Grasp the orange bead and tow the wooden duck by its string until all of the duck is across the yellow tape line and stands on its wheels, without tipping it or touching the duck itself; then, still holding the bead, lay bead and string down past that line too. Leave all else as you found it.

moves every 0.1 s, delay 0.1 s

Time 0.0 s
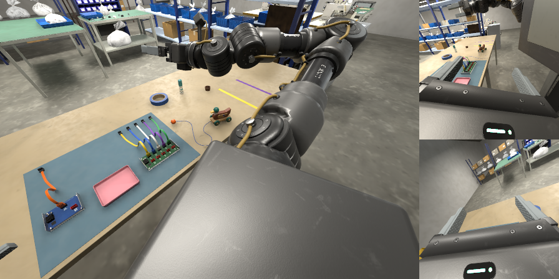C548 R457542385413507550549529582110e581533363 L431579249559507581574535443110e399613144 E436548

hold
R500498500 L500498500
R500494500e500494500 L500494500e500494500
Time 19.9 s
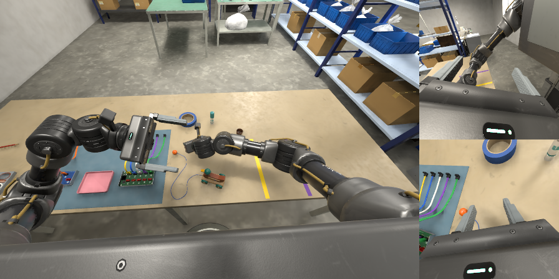C554 R472662361464571560588506546060e568612313 L483577301599507488487535407110e376611277 E497554

R458505473501491495500
R467503478501493497500
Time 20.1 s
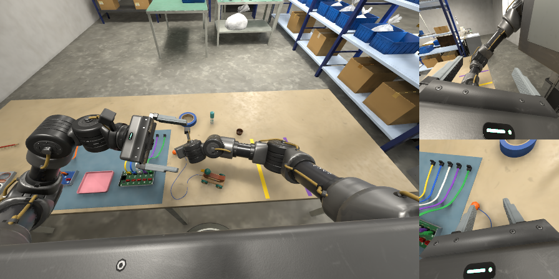C554 R463663355462573557585503552060e560612313 L483577301599507488487535407110e376611277 E497554

R476502484501495498500
R489501492
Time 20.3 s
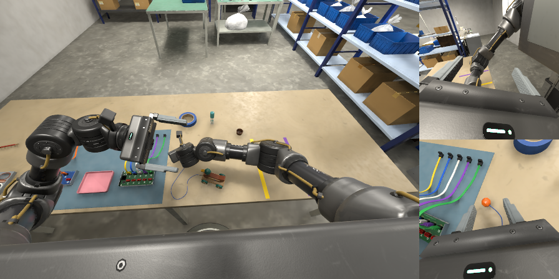C554 R456664351461573557583501556060e554612313 L483577301599507488487535407110e376611277 E497554

R496500496
hold
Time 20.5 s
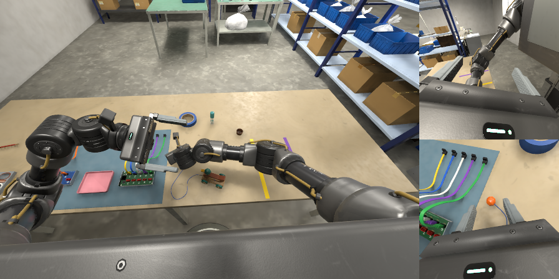C554 R455664350461573556582500557060e551611312 L483577301599507488487535407110e376611277 E497554

hold
hold
R498506505
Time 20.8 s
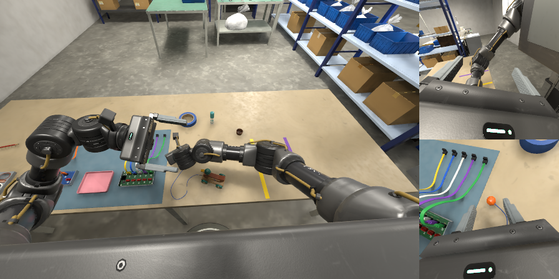C554 R454664350461573556582500557060e551612312 L483577301599507488487535407110e376611277 E497554

R496513509
R494519512
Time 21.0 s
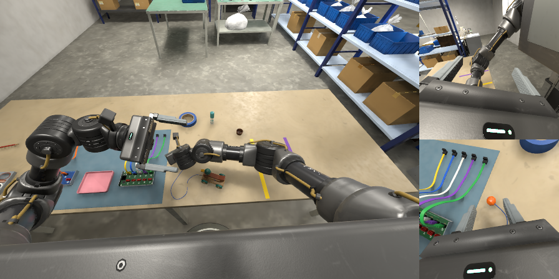C554 R454665350461573556582500557060e551611312 L483577301599507488487535407110e376611277 E497554

R493521512
R493519511
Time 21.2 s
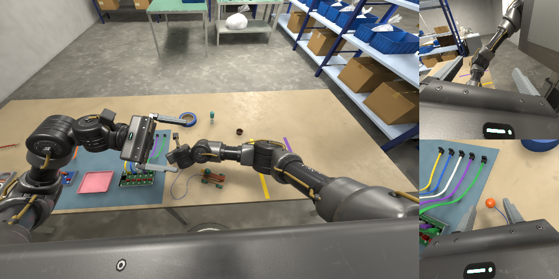C554 R453669353461573556582500557060e548611312 L483577301599507488487535407110e376611277 E497554

R495516510500500499500
R497509505
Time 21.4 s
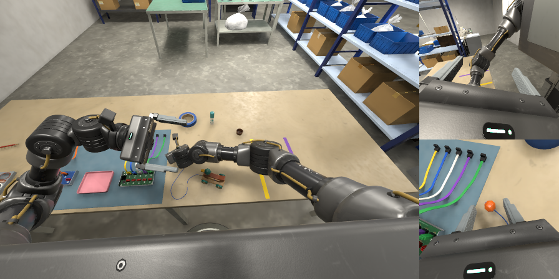C554 R451673355461573556582500557060e546611312 L483577301599507488487535407110e376611277 E497554

R499503502500500500500
hold
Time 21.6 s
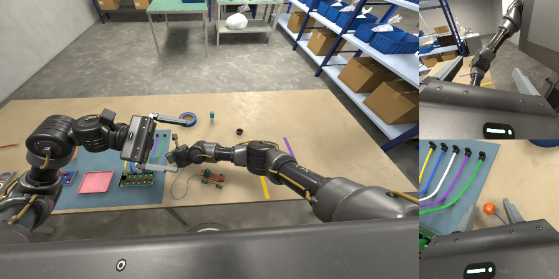C554 R451675357462573556582499557060e544610311 L483577301599507488487535407110e376611277 E497554

hold
R500502500500500500460
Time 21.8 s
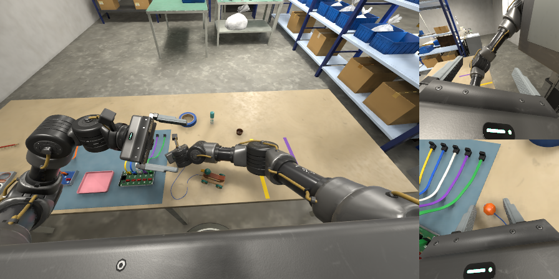C554 R450675357461573556582500557060e543610311 L483577301599507488487535407110e376611277 E497554

R499504501500500500460
R499504501500500500460
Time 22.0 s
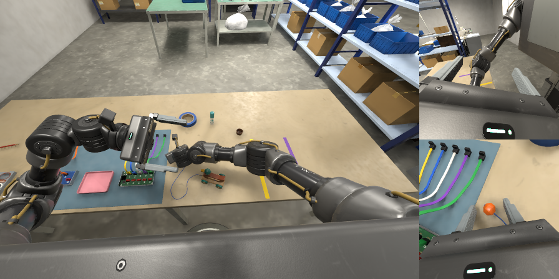C554 R450676357461573556582500557060e543610311 L483577301599507488487535407110e376611277 E497554

R499502501500500500460
R500502501500500500460
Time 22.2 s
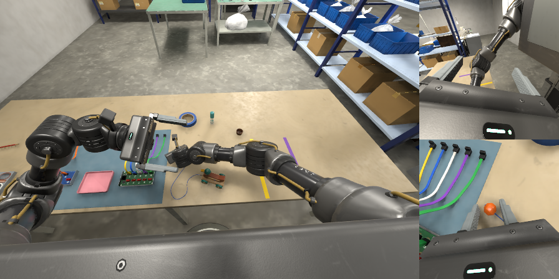C554 R450676357461573556582500557038e543611311 L483577301599507488487535407110e376611277 E497554

R500502501500500500470
hold
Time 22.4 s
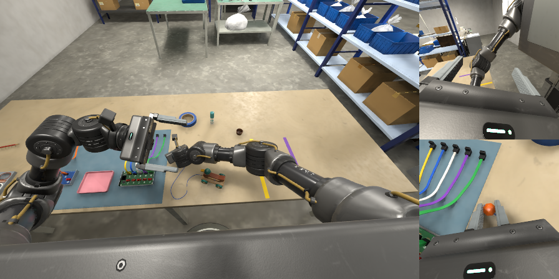C554 R450676357461573556582500557025e543610311 L483577301599507488487535407110e376611277 E497554

hold
hold
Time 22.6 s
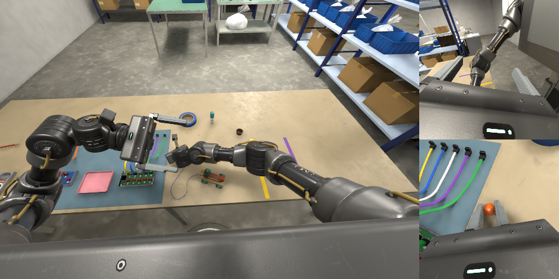C554 R450676357461573556582500557025e543610311 L483577301599507488487535407110e376611277 E497554

R501498501
R501493502500499500500
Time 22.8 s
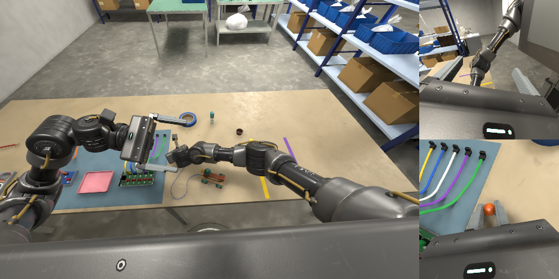C554 R450676357461573556582500557025e543610312 L483577301599507488487535407110e376611277 E497554

R503482504501497501500
R507473506502496502500
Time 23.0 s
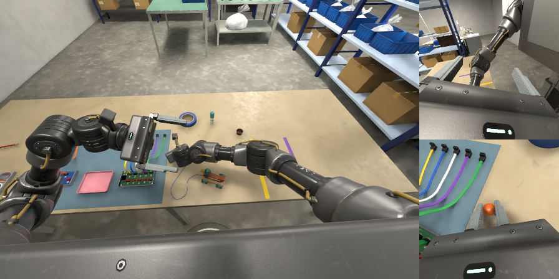C554 R450674357460573556582500558025e544610312 L483577301599507488487535407110e376611277 E497554

R513465511502496502500
R516462515502495502500
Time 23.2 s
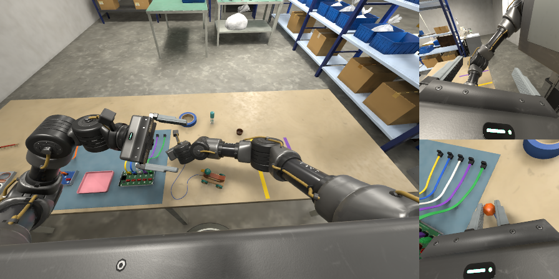C554 R452668359458571556580500560025e547608314 L483577301599507488487535407110e376611277 E497554

R519460519503495502500
R522461520503495503500e531487512
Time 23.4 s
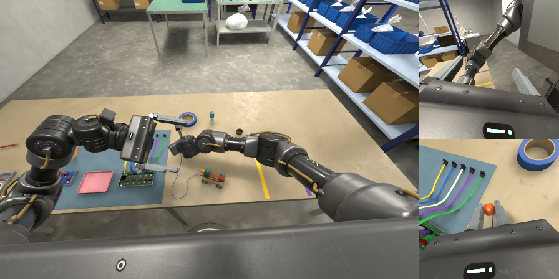C554 R456660362455570555578500563025e552606317 L483577301599507488487535407110e376611277 E497554

R523463521503496503500
R524465521502496502500
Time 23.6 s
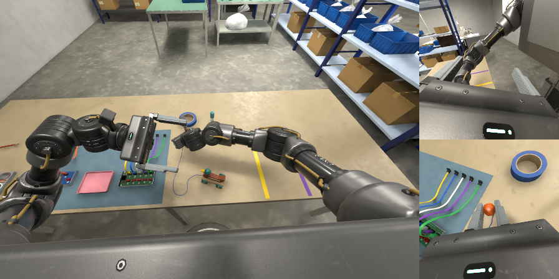C554 R460652366452568555576500565025e559603320 L483577301599507488487535407110e376611277 E497554

R525465522502498502500
R526466523502499501500
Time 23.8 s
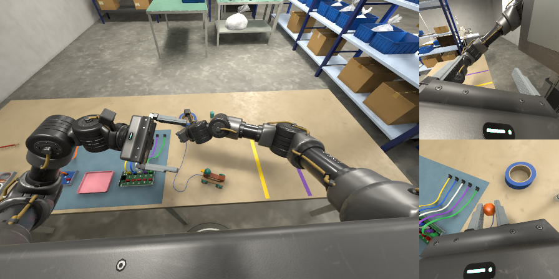C554 R465645371449566555574500567025e564600322 L483577301599507488487535407110e376611277 E497554

R527466524502501501500
R527467524501503501500
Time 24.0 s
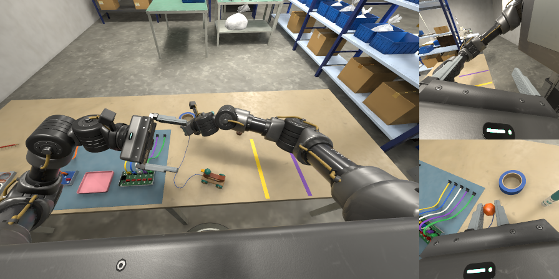C554 R469640374449565556574500567025e569596324 L483577301599507488487535407110e376611277 E497554

R528468524500505501500
R528468524501505500500
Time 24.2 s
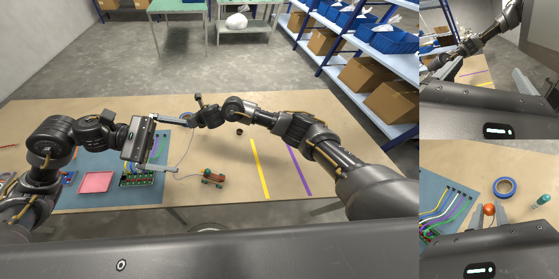C554 R476632380450564558576500565025e574592325 L483577301599507488487535407110e376611277 E497554

R529469525501505500500
R529470525501504500500
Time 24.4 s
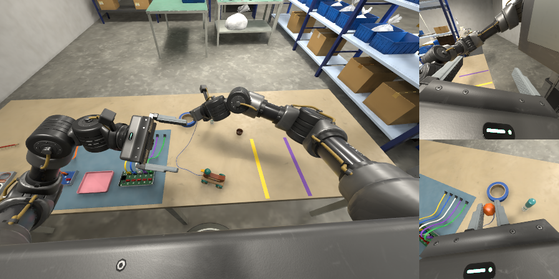C554 R482625385452564560578500563025e577589327 L483577301599507488487535407110e376611277 E497554

R530470524500505501500
R532471524500505500500
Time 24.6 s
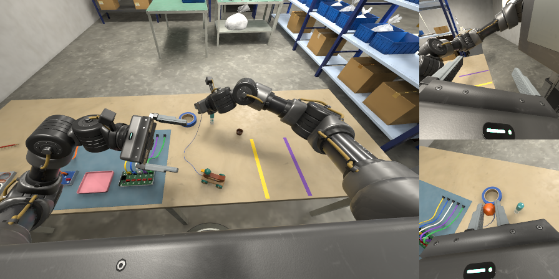C554 R488619390453563562580500561025e580585328 L483577301599507488487535407110e376611277 E497554

R532471524501505500500
R534472523501506500500
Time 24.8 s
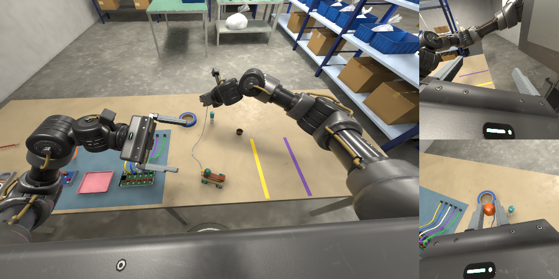C554 R494614395455563563582500558025e583581329 L483577301599507488487535407110e376611277 E497554

R535473522501506501500
R537475521501506500500
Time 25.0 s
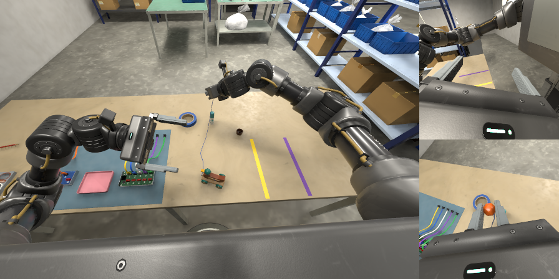C554 R501608399458563566584500554025e586577329 L483577301599507488487535407110e376611277 E497554

R538477518500506500500
R541477516500507500500
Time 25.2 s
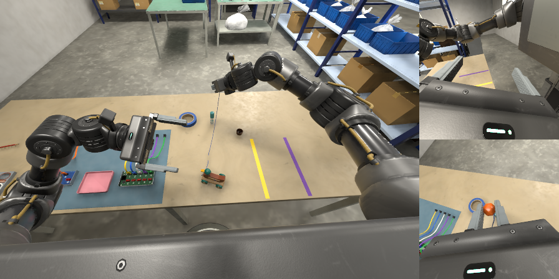C554 R508603404460562568586500551025e590574329 L483577301599507488487535407110e376611277 E497554

R543481512500507500500
R545483508500507500500
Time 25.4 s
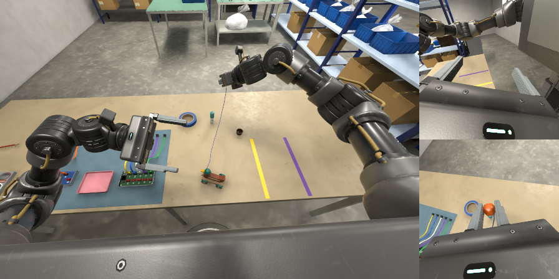C554 R517599407464562569589500546025e594571328 L483577301599507488487535407110e376611277 E497554

R547487503500506500500
R548489499500506500500
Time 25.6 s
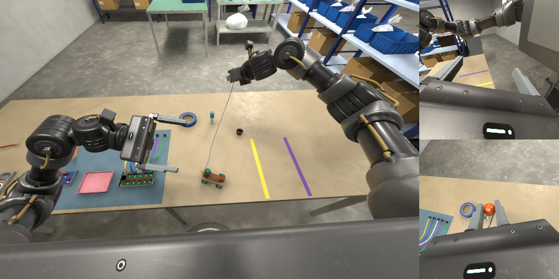C554 R526595408467562571591500542025e599568327 L483577301599507488487535407110e376611277 E497554

R548493494499507499500
R547496490499507499500
